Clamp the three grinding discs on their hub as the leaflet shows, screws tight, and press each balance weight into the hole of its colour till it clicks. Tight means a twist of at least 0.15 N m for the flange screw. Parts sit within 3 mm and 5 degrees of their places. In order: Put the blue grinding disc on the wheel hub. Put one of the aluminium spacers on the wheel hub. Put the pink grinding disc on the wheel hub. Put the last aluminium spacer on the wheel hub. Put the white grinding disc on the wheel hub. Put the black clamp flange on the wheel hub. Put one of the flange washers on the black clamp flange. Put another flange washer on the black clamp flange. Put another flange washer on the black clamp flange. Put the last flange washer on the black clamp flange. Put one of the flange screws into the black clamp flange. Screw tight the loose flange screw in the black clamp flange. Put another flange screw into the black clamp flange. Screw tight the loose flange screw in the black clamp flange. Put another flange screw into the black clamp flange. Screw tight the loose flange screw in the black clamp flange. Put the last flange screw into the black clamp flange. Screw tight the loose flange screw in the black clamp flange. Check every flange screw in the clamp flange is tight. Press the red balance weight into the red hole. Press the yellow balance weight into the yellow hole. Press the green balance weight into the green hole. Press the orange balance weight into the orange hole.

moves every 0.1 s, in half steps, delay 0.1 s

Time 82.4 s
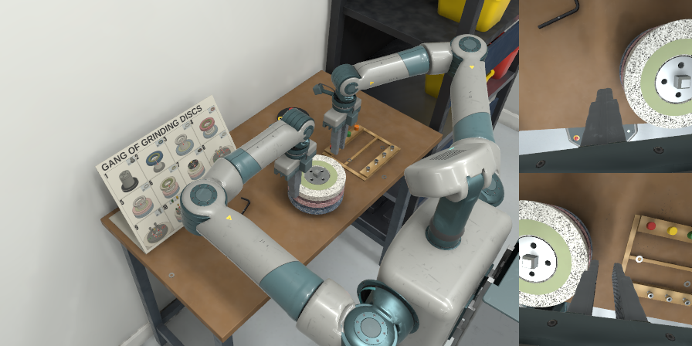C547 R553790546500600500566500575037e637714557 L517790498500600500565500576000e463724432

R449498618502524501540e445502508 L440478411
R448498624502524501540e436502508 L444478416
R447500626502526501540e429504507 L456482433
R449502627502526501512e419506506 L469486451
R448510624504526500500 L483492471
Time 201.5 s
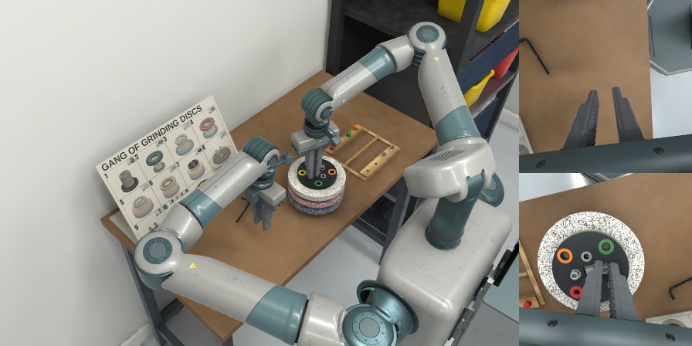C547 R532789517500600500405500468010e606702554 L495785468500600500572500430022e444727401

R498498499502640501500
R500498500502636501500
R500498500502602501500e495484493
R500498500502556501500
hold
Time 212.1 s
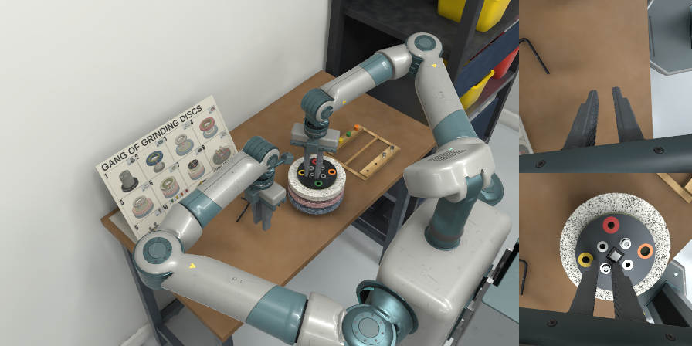C547 R532789517500600500598500482020e607712557 L495785469500600500572500430022e444727401

R501498498501362498500
R501498498501374498500
R501498498500416500500e497508501
hold
hold
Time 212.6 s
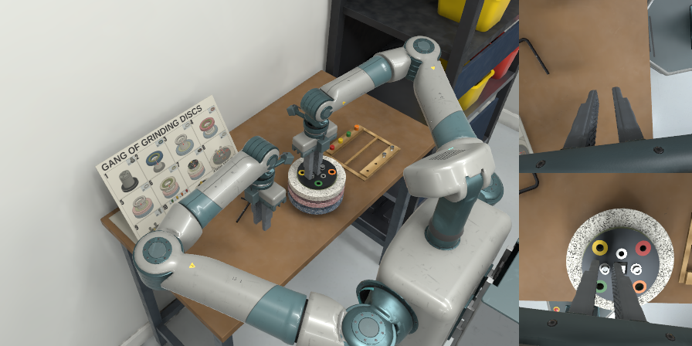C547 R532790518500600500576500565020e606715558 L495785469500600500572500430022e444727401

R500498496
hold
R500498496500500500480
R501498498
hold
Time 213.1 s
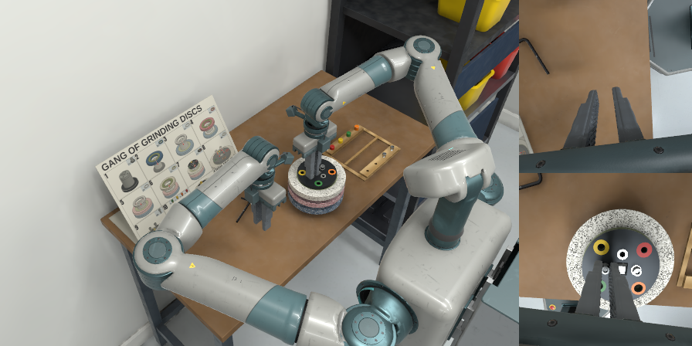C547 R532790518500600500575500566011e606715558 L495785469500600500572500430022e444727401

hold
R501498498500502500500
R501498498500532500500
R501498498500578500500
R501498498500614500500e497486496
R501498498500630500500
R499498497502634501500
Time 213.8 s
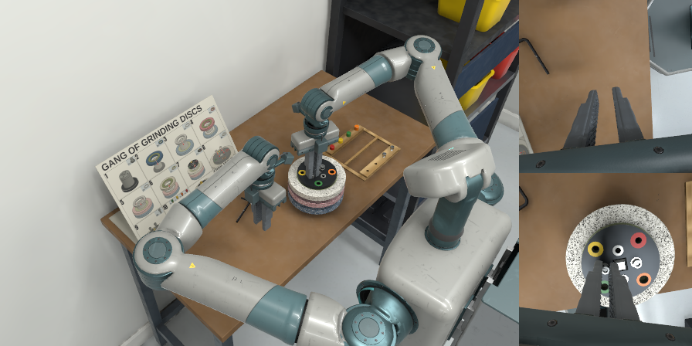C547 R532790518500600500594500534010e607714558 L495785469500600500572500430022e444727401

R499498497502636501500
R499498497500636500500e496484496
R499498497499636502500
R499498497501636503500
R499498497502636501500e496484496
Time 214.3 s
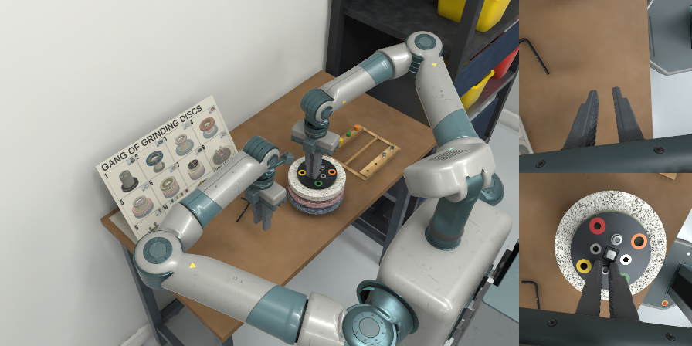C547 R532790518500600500578500438010e606711557 L495785469500600500572500430022e444727401

R499498497502636501500
R499498497502634501500e496478494
R498498499502618501500
R498498499502594501500
R498498499502576501500
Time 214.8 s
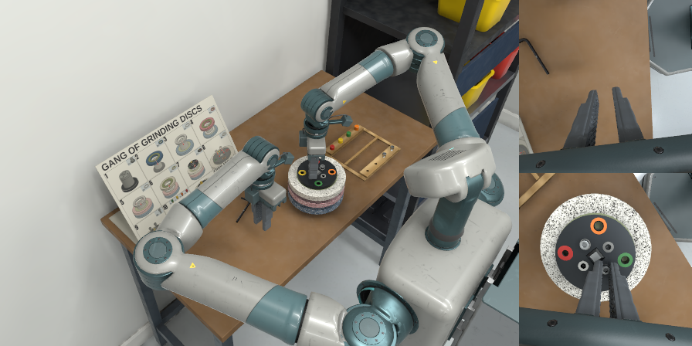C547 R532790517500600500491500400010e606707556 L495785469500600500572500430022e444727401

R498498499502568501500
R498498499502566501500e496488496
R498498499502564501500
R498498499502554501500
R498498499502540501500
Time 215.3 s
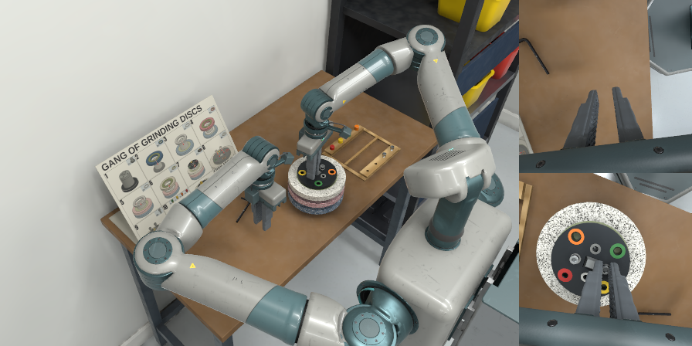C547 R532790517501600500441500419010e606705555 L495785468500600500572500430022e444727401

R498498499502530501500
R501498498500494500500
hold
hold
hold
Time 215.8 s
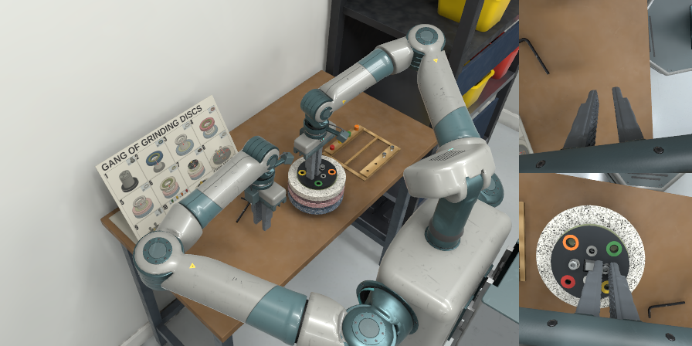C547 R532790517501600500431500427010e606705555 L494785469500600500572500430022e444727401

hold
R501498498500498500512
hold
hold
hold
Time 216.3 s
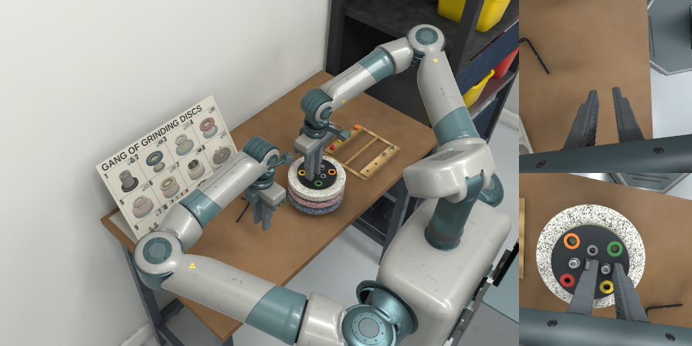C547 R532790517501600500433500426022e606705555 L495785469500600500572500430022e444727401

R502496496
R502488496
R500482496
R499480497
R499482497
hold
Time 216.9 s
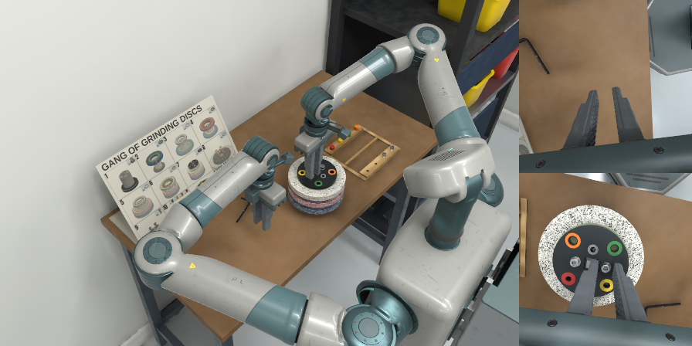C547 R532788517501600500433500426022e607704555 L495785469500600500572500430022e444727401

R501492498
hold
hold
hold
R514484507500488500504
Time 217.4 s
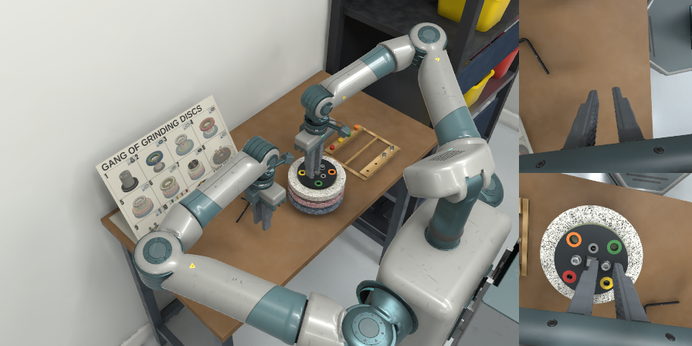C547 R532786517501600500433500426022e607703554 L495785469500600500572500430022e444727401

R533468519500476500500
R557448533500460500500e572496503
R578438546500448500500e596498501
R591440555500438500500
R599448561500436500500
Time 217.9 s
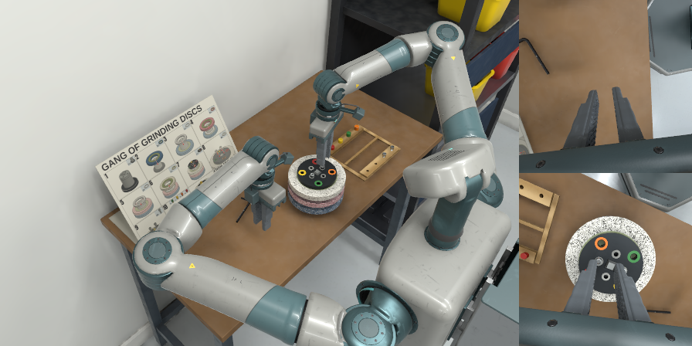C547 R542778524500600500454500411026e618703555 L495785468500600500572500430022e444727401

R603464566501436498500
R606478569501436498500
R607498568501436498500e614550488
R605514567501436498500
R601538562501434498500
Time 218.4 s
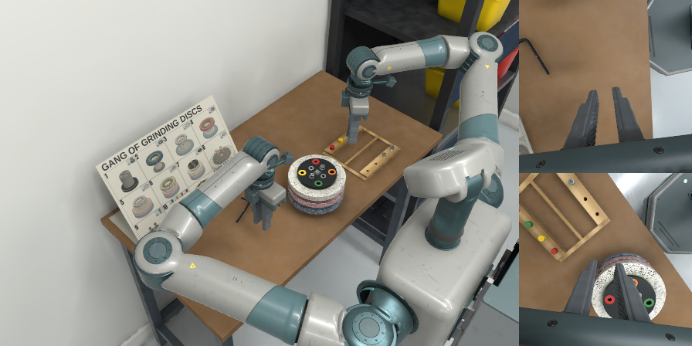C547 R564772540500600500501500400026e645711555 L495785469500600500572500430022e444727401

R594556559501432498500
R586574552501432498500
R578586549503434499500
R571596545503436499500
R567598541503436499500
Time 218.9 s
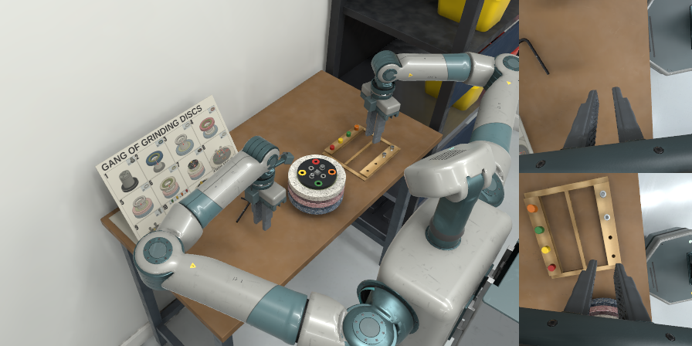C547 R585789554500600500553500415026e670729549 L495785469500600500572500430022e444727401

R562596538501440498500
R557588533500446500500
R545570527500456500500
R533550519502468501500
R518526509
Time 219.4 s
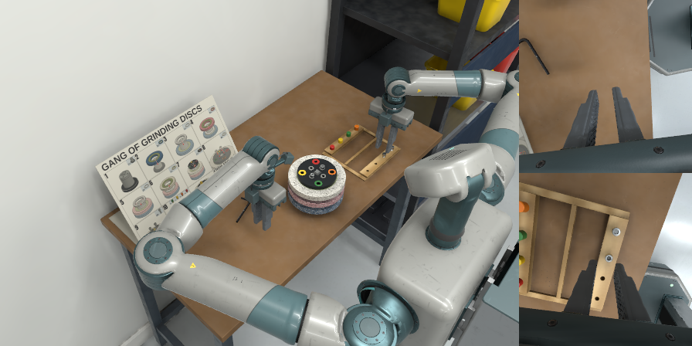C547 R596807561500600500581500441026e679736544 L495785469500600500572500430022e444727401

hold
hold
hold
R500506496
R501514494
R501520494
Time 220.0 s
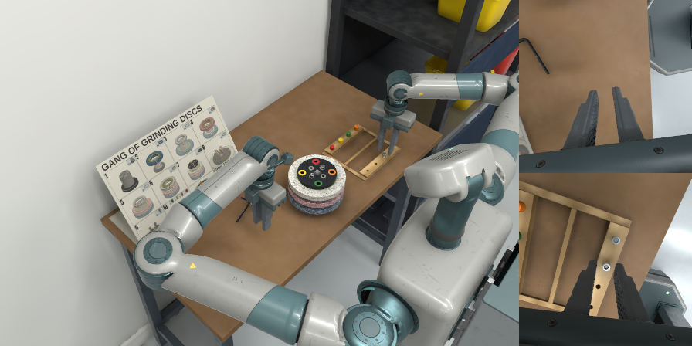C547 R597809562500600500582500443026e680737543 L495785469500600500572500430022e444727401

R500518496
R499512497
hold
R501500498
R501498498500500500474
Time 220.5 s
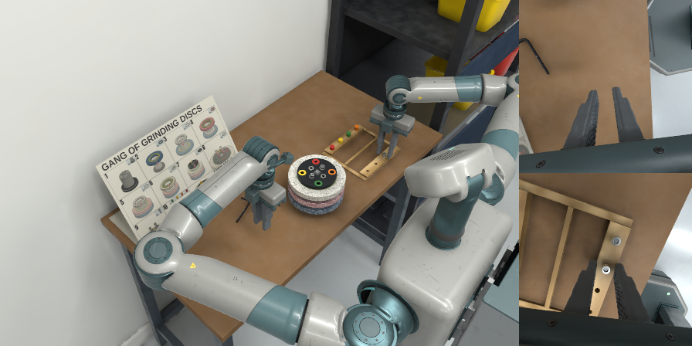C547 R597813561500600500582500443026e680737543 L495785469500600500572500430022e444727401

hold
hold
hold
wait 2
R502486496
R502476496
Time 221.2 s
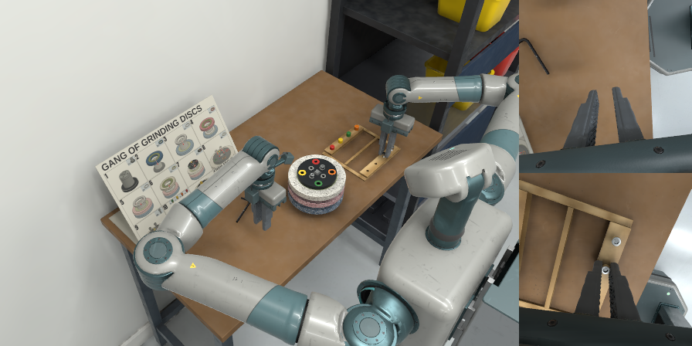C547 R597813561500600500582500443012e680737543 L495785469500600500572500430022e444727401

R500464496
R496456496500496500500
R478434486501476498500
R456412476501450498500
R434400462501426498500e440452535
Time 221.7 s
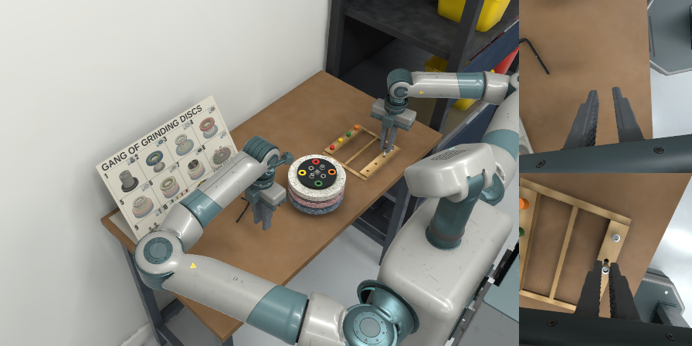C547 R596805561500600500584500447012e679736543 L495785469500600500572500430022e444727401

R420400455498412499500
R411410450498406499500
R405420448498402499500
R399436442500400500500e394436536
R392448439500398500500
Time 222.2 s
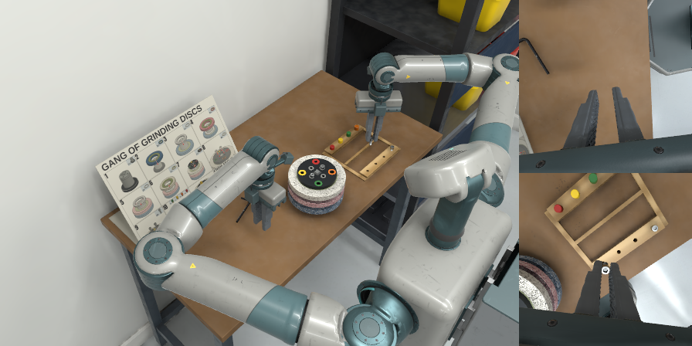C547 R579786552500600500600500507012e664725551 L495785469500600500572500430022e444727401

R387464436500398500500
R383478434498398499500
R382490436497400501500e367464520
R380496435499402502500e368468514
R386498438499408502500e371474507
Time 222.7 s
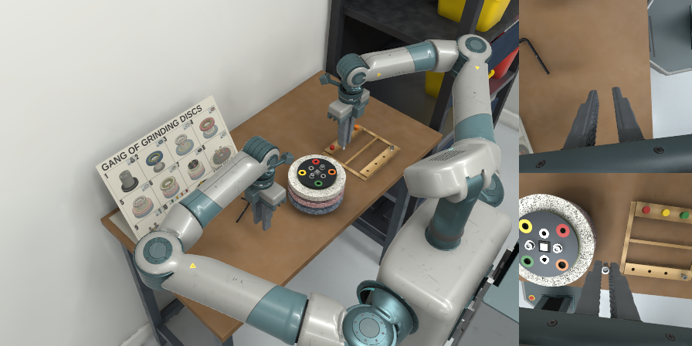C547 R555778538501600500566499575012e637713557 L495785469500600500572500430022e444727401

R396498440499416502500
R422498454499438502500
R450498470501460503500
R473500482501474503500
R484504487499482502500
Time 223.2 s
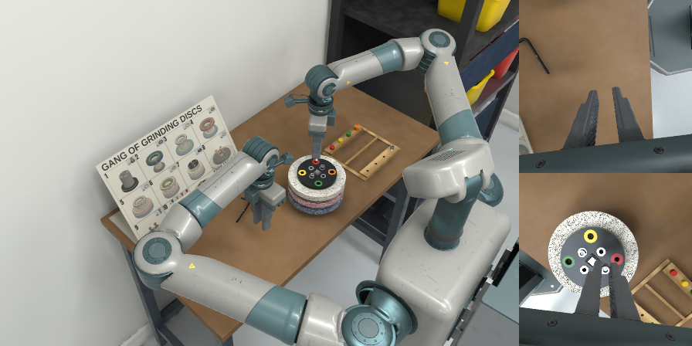C547 R534778527501600500515500599012e613710557 L494785469500600500572500430022e444727401

R488512492500488500500
R492520494
R496524496
R500524496
hold
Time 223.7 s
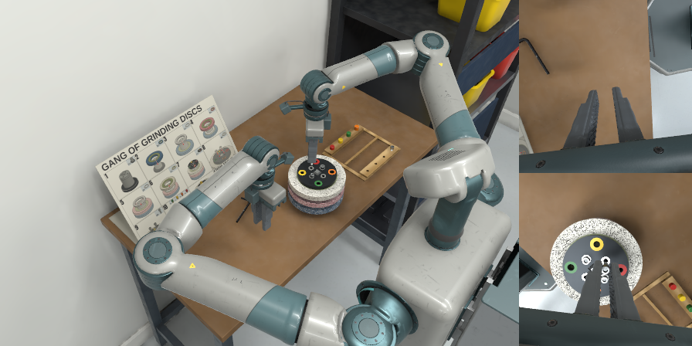C547 R532782526501600500508500600012e611711557 L494785469500600500572500430022e444727401

R501506498
hold
hold
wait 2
R501502498
R501508498
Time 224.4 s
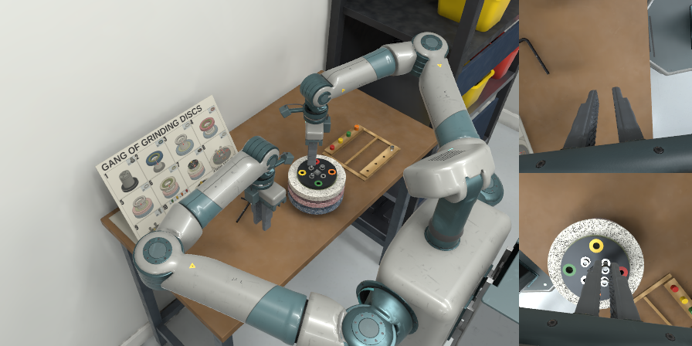C547 R532784526500600500508500600012e610712557 L495785469500600500572500430022e444727401

R501512498
R499512497
R499510497
R501510498
R502510496
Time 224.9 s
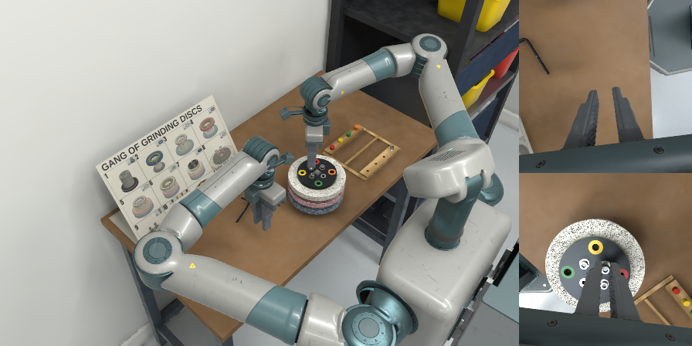C547 R532786526500600500508500600012e610714558 L495785469500600500572500430022e444727401

R502510496e497502501
R501508498e497502501
R499504497e497500501
R499504497
R499502497
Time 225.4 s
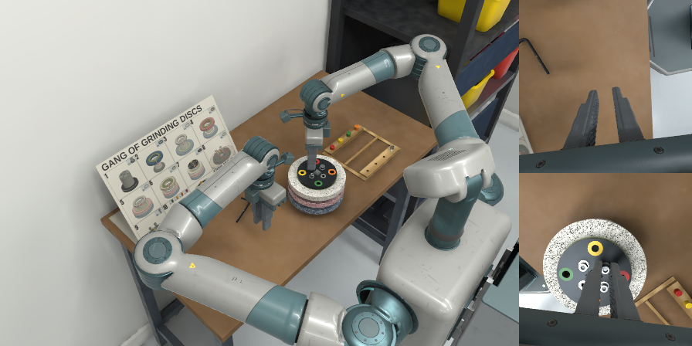C547 R532789526500600500508500600012e610714558 L495785469500600500572500430022e444727401

R499498497
hold
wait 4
R499498497500508500500
R499498497501548503500
R499498497501592503500
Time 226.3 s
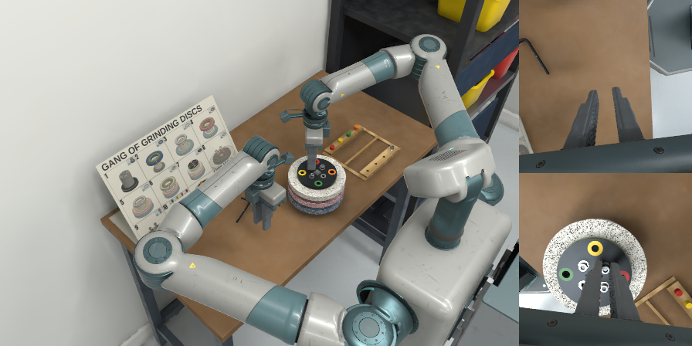C547 R532789526501600500509500600012e610714558 L495785469500600500572500430022e444727401

R499498497501624503500e497488496
R499498497500636500500
R499498497500640500500e496482496
R499498497499642502500
R499498497499642502500e496486496
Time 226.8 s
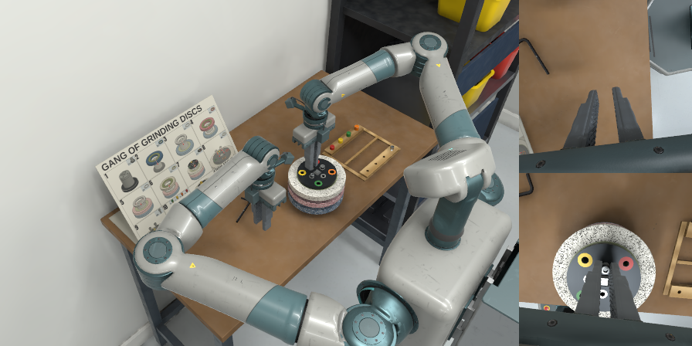C547 R532789526500600500586500551012e610711557 L495785469500600500572500430022e444727401

R499498497499640502500
R499498497499640502500e496480494
R497498496499640502500
R497498496502642501500
R497498496502642501500e494484495
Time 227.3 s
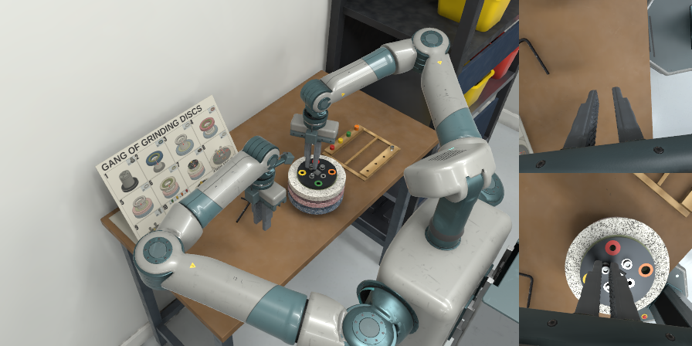C547 R532789526500600500591500459011e610708556 L495785469500600500572500430022e444727401

R497498496501640503500
R497498496501640503500e496480494
R497498496499640502500
R499498497499642502500e495478493
R499498497499642502500
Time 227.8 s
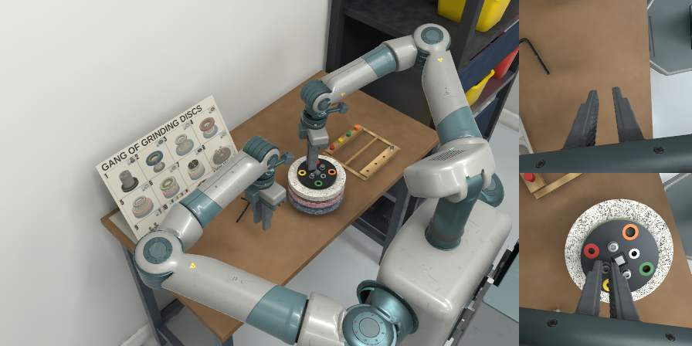C547 R532789526500600500498500400011e610703555 L495785469500600500572500430022e444727401

R499498497500640500500
R499498497500640500500e491478491
R499498497500640500500
R500498496500640500500e493470487
R500498496500640500500
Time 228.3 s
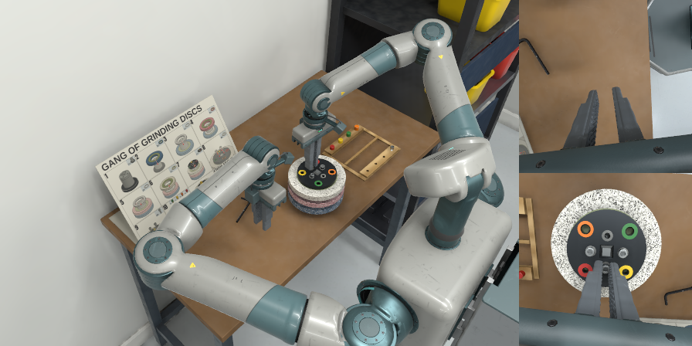C547 R532789526500600500417500444010e609699553 L495785469500600500572500430022e444727401

R500498496500642500500
R498498495500642500500
R497498496500642500500e488472487
R497498496500632500500
R497498496502594501500
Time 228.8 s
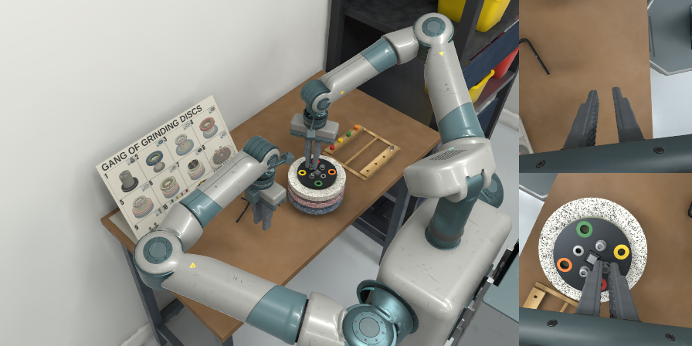C547 R532789526500600500411500545010e608693551 L495785469500600500572500430022e444727401

hold
hold
hold
R497498496499500502500
hold
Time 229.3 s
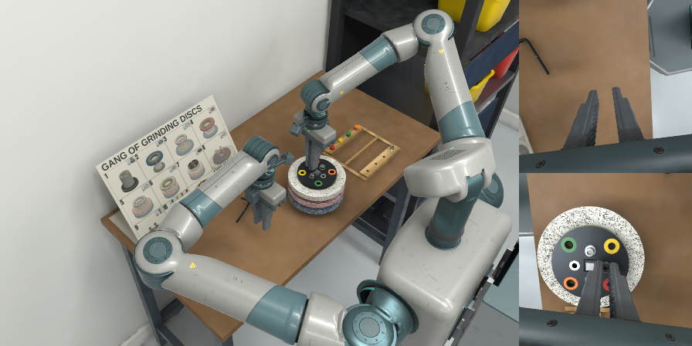C547 R532789526500600500437500578010e608690549 L495785469500600500572500430022e444727401

hold
R499498497500500500500
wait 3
R499498497500498500510
R499498497500498500509
hold
hold
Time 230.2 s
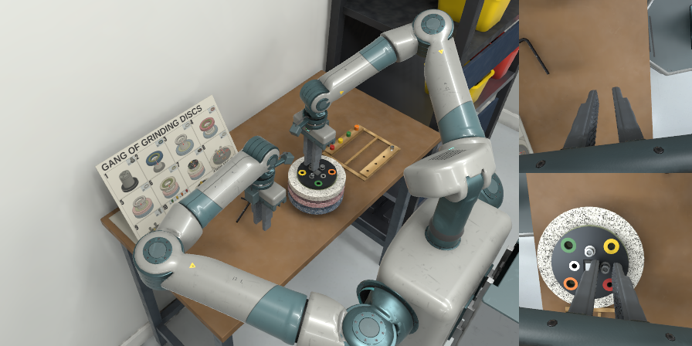C547 R532789526501600500437500578019e607690549 L495785469500600500572500430022e444727401

R502498496499482502500e504522511
R500498496499438502500e508542520
R499498497499396502500
R498498499502372501500
R500498500502364501500
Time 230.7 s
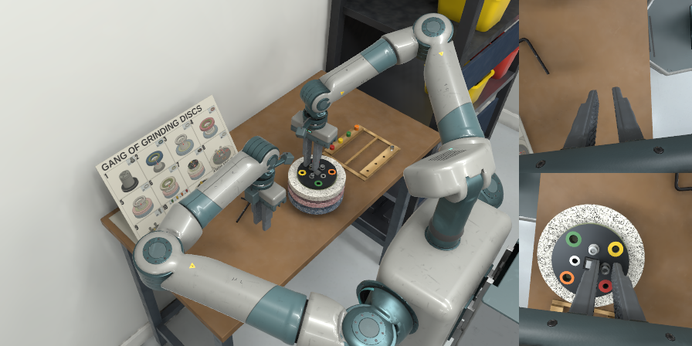C547 R532789526500600500417500555019e609695552 L495785468500600500572500430022e444727401

R502498496503360499500e501526512
R502498496500360500500
R501498498500360500500
R499500497500360500500e498522508
R501500498501360498500
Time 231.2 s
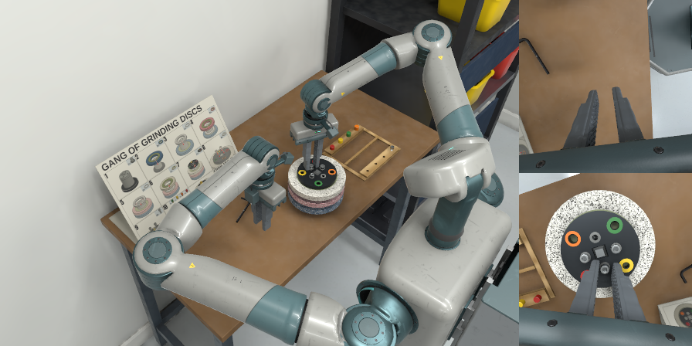C547 R532789526500600500410500456019e610702554 L495785468500600500572500430022e444727401

R500498496500360500500
R500498496500360500500e501520507
R501498498500360500500
R501498498502360501500
R501498498500360500500e497520505
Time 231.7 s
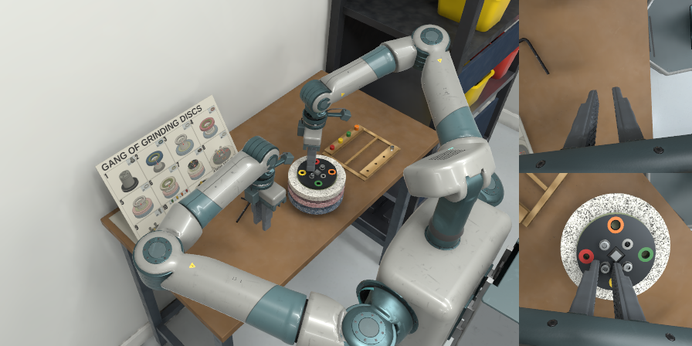C547 R532789526500600500505500400019e610707556 L495785469500600500572500430022e444727401

R501498498500360500500
R499498497500360500500
R501498498500360500500e496518504
R501498498503360499500
R502498496503362499500
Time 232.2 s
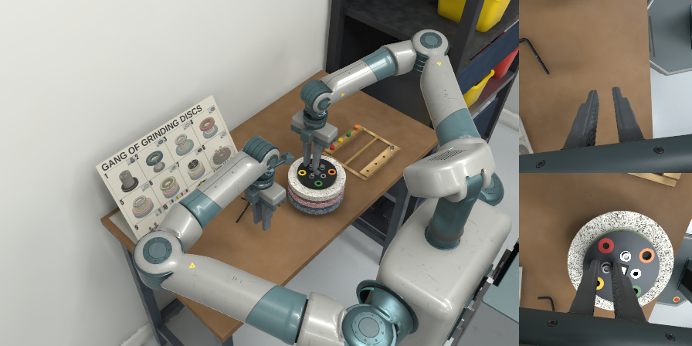C547 R532789526500600500584500446019e610710557 L495785469500600500572500430022e444727401

R500498496500360500500e492518503
R501498498500360500500
R501498498500360500500
R501498498501360498500e494516504
R499498497501360498500
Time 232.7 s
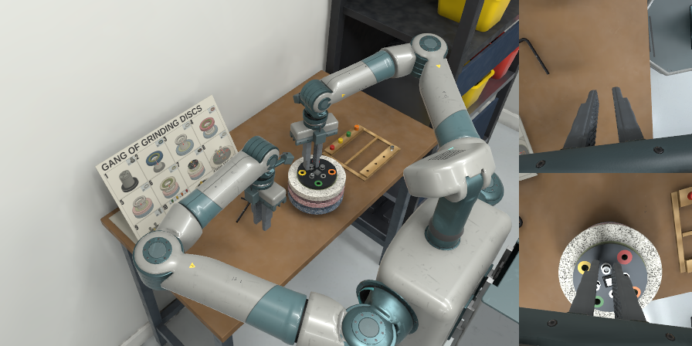C547 R532789526499600500589501546019e611714558 L495785469500600500572500430022e444727401

R499498497501360498500e496508503
R500498496500360500500
R502498496502368501500
R502498496502408501500
R501498498500452500500
